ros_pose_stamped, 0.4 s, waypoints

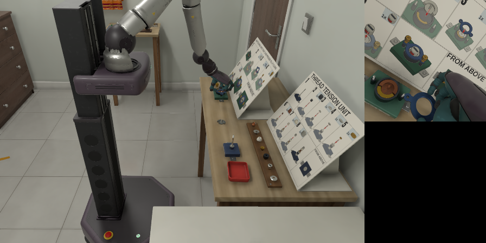R 493 229 885, 1 10 -100, 100 2 1, 29, tips 16 17 108, 16 77 108, 6 45 62, -10 43 56, -22 42 51. Base. Camera 306 -1030 1563, -1 82 -57, 100 1 1
pose: {position: {x: 0.4926, y: 0.2289, z: 0.8847}, orientation: {x: -0.701, y: -0.712, z: -0.036, w: 0.032}}
gripper: {position: 0.0291}
thumb: {thumb_x: 0.0162, thumb_y: 0.0170, thumb_z: 0.1075}
index: {index_x: 0.0160, index_y: 0.0771, index_z: 0.1081}
middle: {middle_x: 0.0064, middle_y: 0.0452, middle_z: 0.0625}
ring: {ring_x: -0.0100, ring_y: 0.0427, ring_z: 0.0561}
little: {little_x: -0.0220, little_y: 0.0416, little_z: 0.0510}
base: {forward: 0.0000, left: 0.0000, turn_left: 0.000}

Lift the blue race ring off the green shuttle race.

pose: {position: {x: 0.4837, y: 0.1685, z: 0.8421}, orientation: {x: -0.696, y: -0.711, z: -0.076, w: 0.071}}
gripper: {position: 0.0138}
thumb: {thumb_x: 0.0161, thumb_y: 0.0248, thumb_z: 0.1053}
index: {index_x: 0.0171, index_y: 0.0692, index_z: 0.1056}
middle: {middle_x: 0.0064, middle_y: 0.0446, middle_z: 0.0638}
ring: {ring_x: -0.0101, ring_y: 0.0425, ring_z: 0.0561}
little: {little_x: -0.0214, little_y: 0.0417, little_z: 0.0515}
base: {forward: -0.0002, left: 0.0000, turn_left: 0.000}
